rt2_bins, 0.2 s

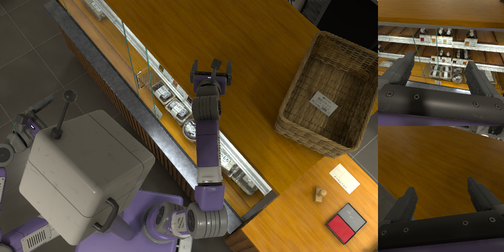R 479 -222 926, 89 0 -46, 5 -100 8, 94. L 277 234 852, 82 -50 -29, -56 -81 -20, 94. Camera -137 -215 1922, 37 3 -93, 15 -99 3

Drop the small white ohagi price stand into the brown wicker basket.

0 128 165 113 130 130 149 1 128 128 128 128 128 128 0
